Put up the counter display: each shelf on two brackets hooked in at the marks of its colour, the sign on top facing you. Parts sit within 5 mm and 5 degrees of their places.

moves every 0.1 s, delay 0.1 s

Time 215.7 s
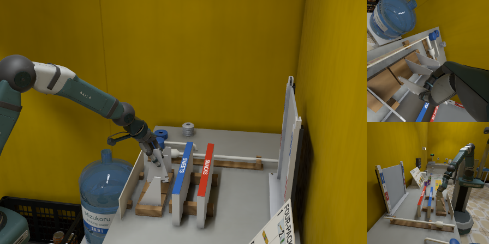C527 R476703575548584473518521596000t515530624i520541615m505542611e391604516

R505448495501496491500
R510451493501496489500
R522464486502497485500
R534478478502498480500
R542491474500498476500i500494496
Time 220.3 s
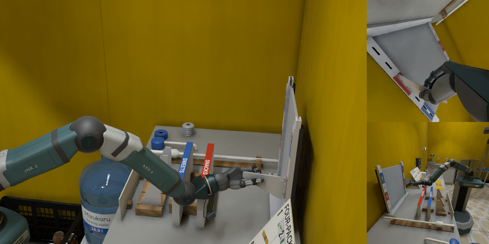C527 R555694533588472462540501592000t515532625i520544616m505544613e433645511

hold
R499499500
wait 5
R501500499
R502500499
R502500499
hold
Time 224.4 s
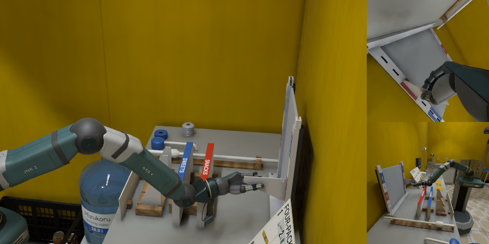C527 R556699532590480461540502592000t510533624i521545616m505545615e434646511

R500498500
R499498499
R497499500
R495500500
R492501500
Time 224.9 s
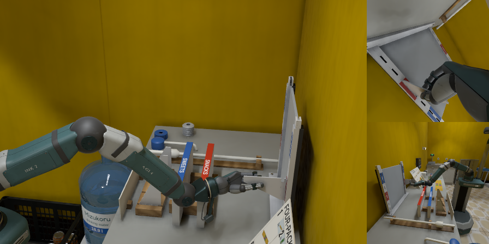C527 R556699533590480461540502592000t511533624i521545616m505545615e433645511

R490501500
R492501500500500500500
R494501500
hold
hold
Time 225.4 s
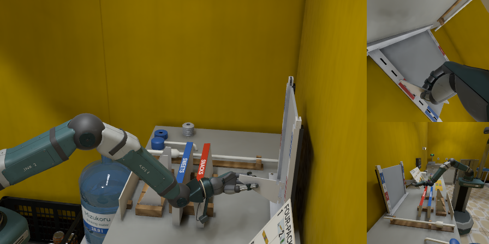C527 R551699533590480462539502592000t511533624i520544616m505545615e432643511

hold
hold
hold
hold
hold
hold
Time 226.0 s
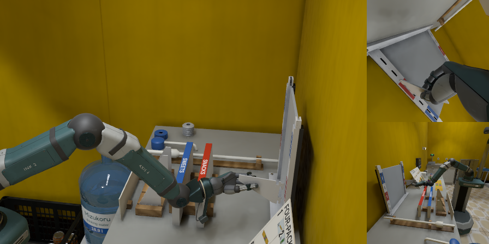C527 R552699533590480462539502592000t511533624i520544616m505545615e432643511

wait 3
R499496500502500498500
R498493501504499495500
R499493501504499495500
R501495501503499496500
R502496501
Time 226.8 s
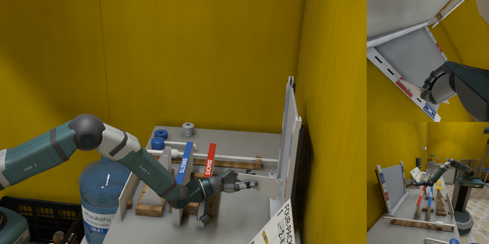C527 R551697533589477462538496592000t511533624i520544616m505545615e432643511

R502498501
R502500501
R503500500
R503501500500500500500
R503501500
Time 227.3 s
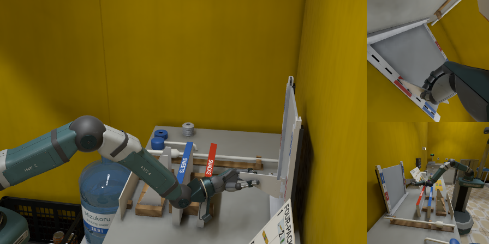C527 R553696533589476461538494592000t511533624i520544616m505545615e433644511

R505501500
R507501500
R505500500
hold
hold
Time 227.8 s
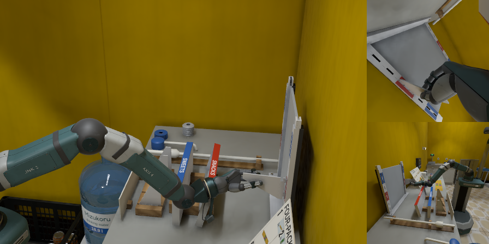C527 R555697533589476461539494592000t511533624i520544616m505546615e434646511

R500499500
hold
hold
R498499499
hold
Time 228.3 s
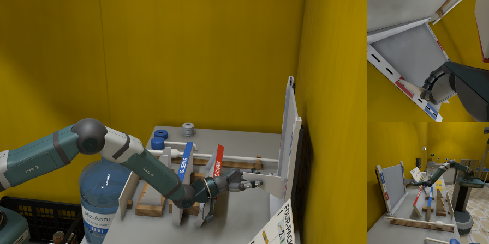C527 R555697533589476461539494592000t511533624i520544616m505546615e434646511

R500500499
R502500499500500499500
R502500499
R501499499500500500500
R500499500
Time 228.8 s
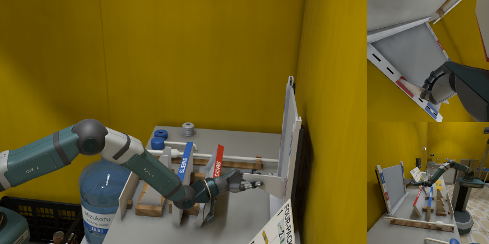C527 R555697533589476461539494592000t511533624i520544616m505546615e434647511

hold
hold
R500502499500500504500
R501504499501500507500
R501505498501500507500
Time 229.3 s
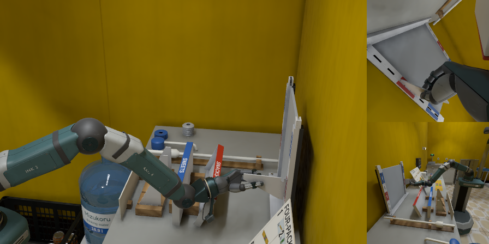C527 R555697533590479461539495592000t511533624i520544616m505545615e434646511

R502508498501500506500
R501509498
R500509497
R500510497
R500511497
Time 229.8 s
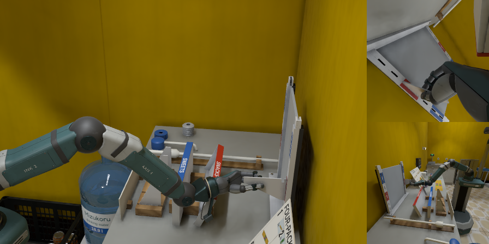C527 R556699532591484461539496592000t510533624i520545616m505546615e433645510

hold
hold
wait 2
R500510498
R500512498
R500514498
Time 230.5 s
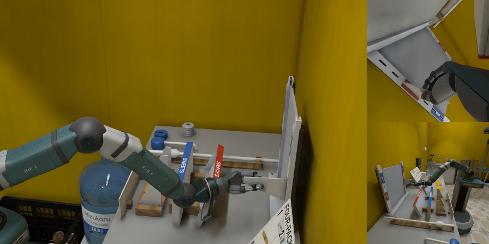C527 R556700532591485461539496592000t509533624i520545616m505546615e434645510

R500513498
R500511498
R500508498500500501500
hold
hold
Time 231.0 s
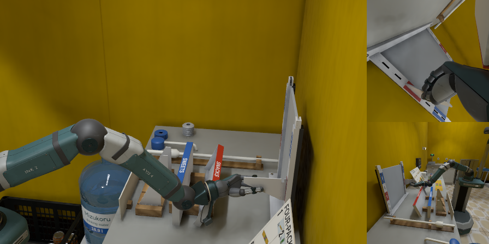C527 R556702532591485461539496592000t509534624i520544616m505546615e434646510

hold
R500502499
R500500500500500500500
R500499500
R499499500
R497499500
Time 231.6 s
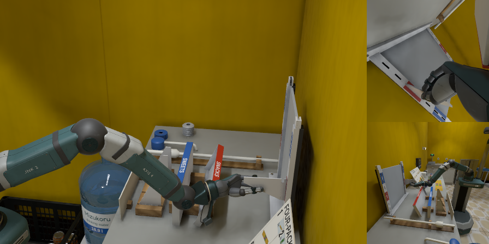C527 R556702532591486461539496592000t509533624i520544616m505546615e434646510

R495500500
R492501500
R490501501
R489502502500500500500
R489502501
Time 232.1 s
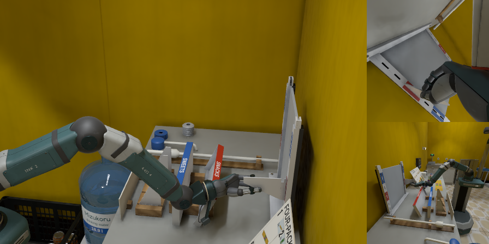C527 R554702532591485461539496592000t513534624i521545616m505547616e433645511

R492502500500500500500
hold
hold
hold
R499499499
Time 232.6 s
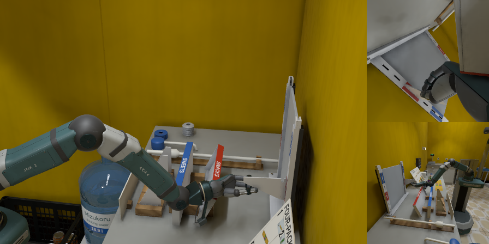C527 R551703532591486461538497592000t513537624i520544616m505545615e433643511

hold
hold
hold
hold
Rm500495496
hold
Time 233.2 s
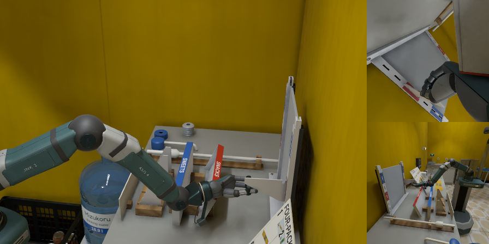C527 R551703532591486461539496592000t515537624i521545616m505542612e433643511

hold
R494497500
R489495500
R489494501
R492496501500500500500
R497498500
R501499500
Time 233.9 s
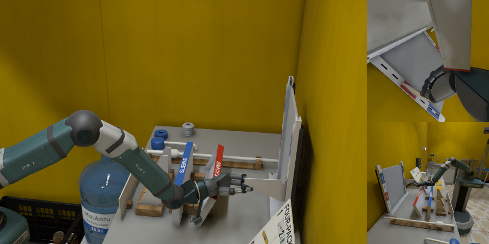C527 R547701532591485462538496592000t515537624i521545616m505541612e431640511

hold
R503499500
R503499500
R503499500
R504499500
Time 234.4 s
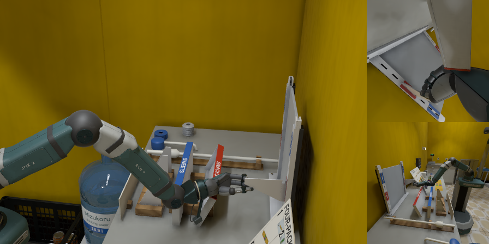C527 R548701532591485462538496592000t515537624i521545616m505541611e431640511

R505499500
hold
hold
hold
R497497501
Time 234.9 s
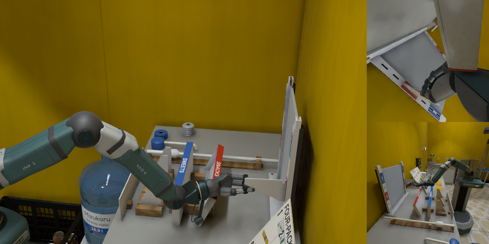C527 R549702532591486462538496592000t515538623i521545616m505541611e431641511

R492497501
R493497501
R497499501500500500500
hold
R500500500
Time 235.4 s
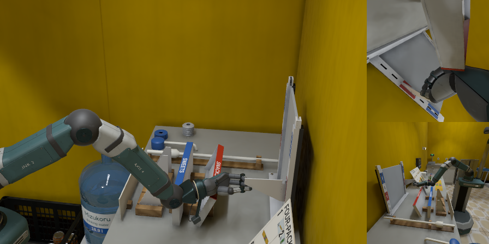C527 R547701532591485462538496592000t515538623i521545616m505541611e431639511

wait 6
R501500500
R502500500
R503500500
R503499500
R503499500
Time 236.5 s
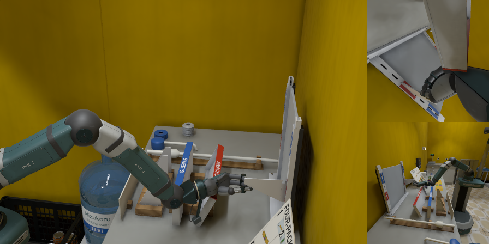C527 R547701532591485462538496592000t515538623i521545616m505541611e431640511

R503499500
R504499501
R504498501
R504498500
hold
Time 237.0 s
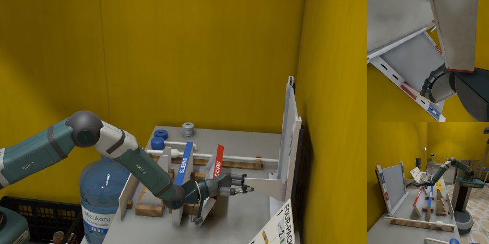C527 R548701532591486462538496592000t515538623i521545616m505540611e431641511

hold
R502497501
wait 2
R497497501
R492496501
R493497501
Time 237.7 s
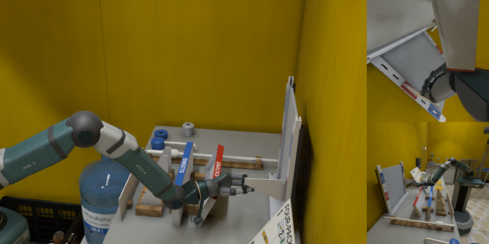C527 R548701532591486462538496592000t515538623i521545616m505540611e431641511

hold
hold
hold
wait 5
R500500499
R501500499
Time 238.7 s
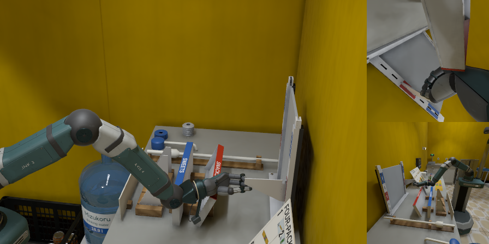C527 R547701532591485462538496592000t515538623i521545616m505540611e431639511

R502500499
R503499500
R503499500
R503499501
R504498501
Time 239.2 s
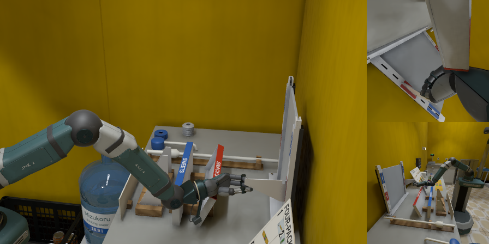C527 R547701532591486462538496592000t515538623i521545616m505540611e431640511

R504498501
R504498500
R504498500
R504497500
hold
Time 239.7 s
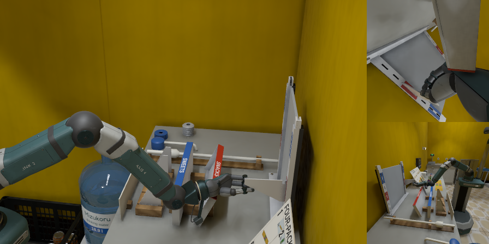C527 R548702532591486462538496592000t515538623i521545616m505540611e431641511

hold
R497496501
R493496502
R493497502
hold
hold
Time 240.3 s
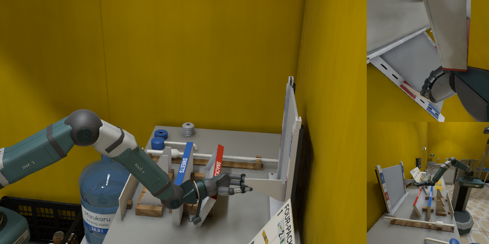C527 R547701532591486462538496592000t515538623i521545616m505540611e431639511

hold
R500499500
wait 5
R501500501
R502500501
R503499501
R504499500
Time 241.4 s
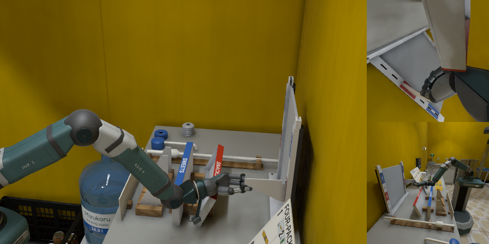C527 R547701532591485462538496592000t515538623i521545616m505540611e431640511

R504499500
R504499501
R504498501
R504498501
R505498500
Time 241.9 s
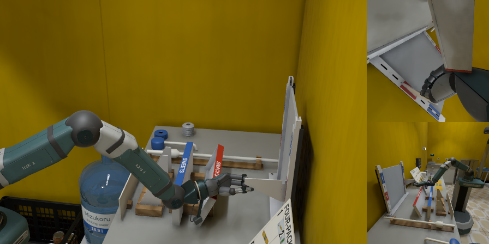C527 R548701532591486462538496592000t515538623i521545616m505540611e431640511

hold
R503497501
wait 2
R497496501
R493496501
R493497501
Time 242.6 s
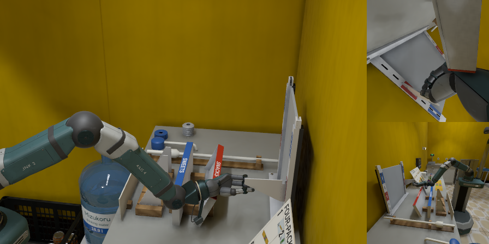C527 R548702532591486462538496592000t515538623i521545616m505540611e431641511

hold
hold
hold
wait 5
R500500499
R501500499
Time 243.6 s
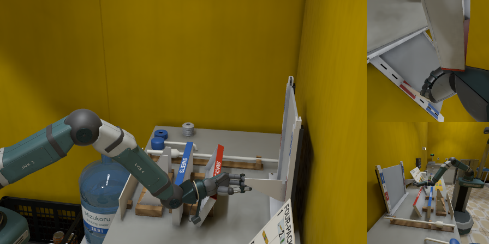C527 R546701532591485462538496592000t515538623i521545616m505540611e431639511

R502500499
R503499500
R503499500
R503499501
R504499501
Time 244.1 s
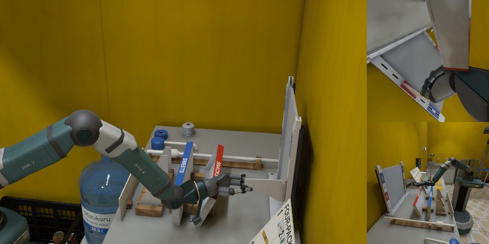C527 R547701532591486462538496592000t515538623i521545616m505540611e431640511

R504499501
R504498500
R504498500
hold
R503497501
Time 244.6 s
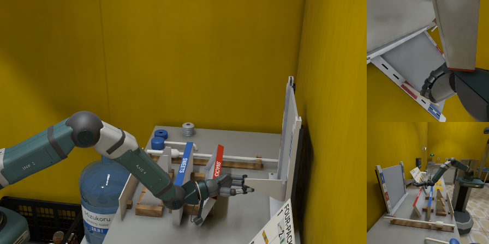C527 R548702532591486461538496592000t515538623i521545616m505540611e431641511

hold
hold
R497496501
R493496502
R493497502
hold
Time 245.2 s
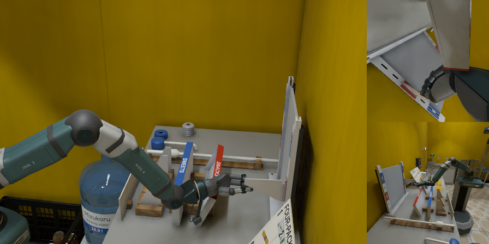C527 R547701532591486462538496592000t515538623i521545616m505540611e431640511

hold
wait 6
R501500500
hold
R502500500
R503499501
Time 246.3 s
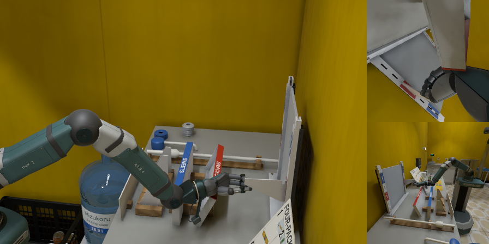C527 R547701532591485462538496592000t515538623i521546616m505540611e431639511

R504499501
hold
R503499500
R504498500
R504498500
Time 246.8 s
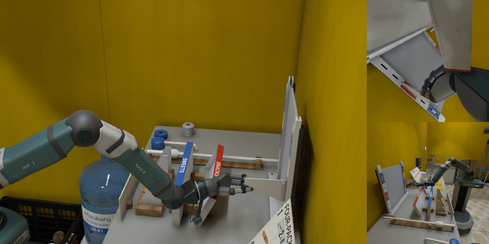C527 R548701532591485462538496592000t515538623i521546616m505540610e431640511

R504498501
R504497501
hold
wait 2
R497497501
R493496501
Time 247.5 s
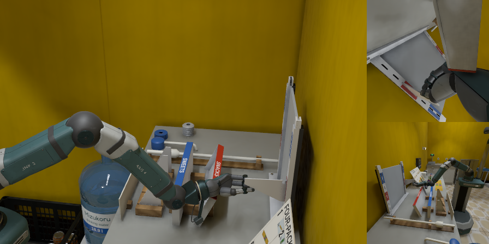C527 R548702532591486462538496592000t515538623i521546616m505540610e431641511

R493497501
hold
hold
hold
hold
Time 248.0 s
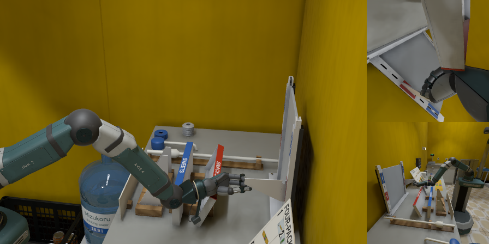C527 R546701532591485462538496592000t515538623i521546617m505540611e431639511

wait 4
R493498502
R486496503500499500500
R483494503
R484493503500499501500
R488488502499499504500
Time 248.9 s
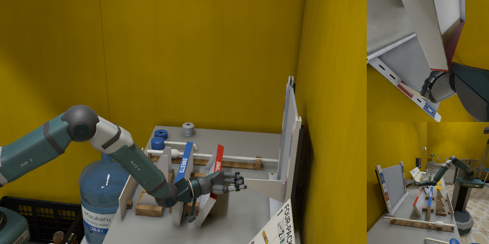C527 R542700533592485463537496593000t515538623i521546617m505540611e429636511

R492483501499499507500
R496478500500500510500
R499477500500500511500
R500476500499500512500
R502477500499500512500
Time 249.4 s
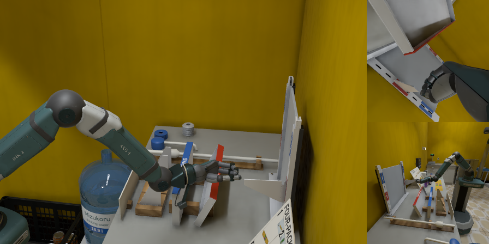C527 R538691534593497464536502593000t515538623i521546617m505540611e420624509

R510481498500501511500
R519487495500502510500
R527495493500502509500
R530499493500503508500
R532501492500503507500
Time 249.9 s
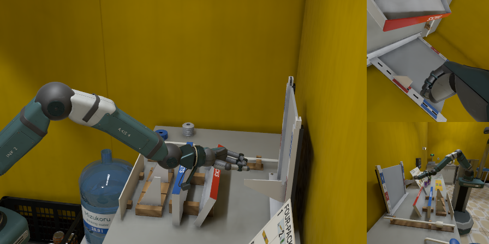C527 R545684532591514462537510592000t515538623i521546617m505540611e417619507

R532502492500503506500
R532503493500502506500
R530503493500502506500
R525504495500502504500
R518505497500501502500
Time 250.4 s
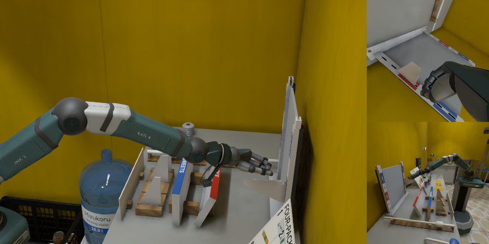C527 R562685528587525457540515590000t515538623i521546617m505540611e426630506

R512506499
R508506499
R505506499
R502504500500500500500
R500504501
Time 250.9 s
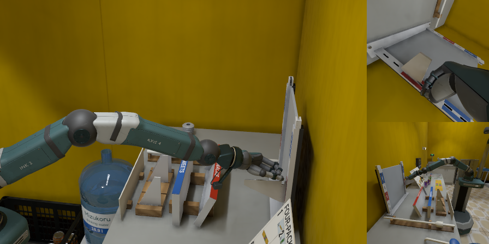C527 R568688527586527456541516590000t515538623i521546617m505540611e431638507

R500503501
R500504501
R500504501
hold
hold
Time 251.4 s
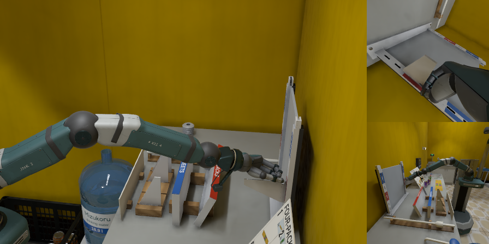C527 R569690527586527456541515590000t515538623i521546617m505540611e431639507

hold
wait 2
R499497500t500488501i501522509m499527514
R497492500
R491485501m499524512
R483480501500499500500i500508502
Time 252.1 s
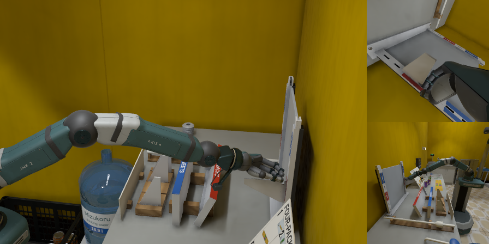C527 R568689527586527457541516590012t515532624i521560624m504559622e431638507

R472477500i499502500
R463478498
R452478498501499501500
R444479499501499502500
R440487505502499509500
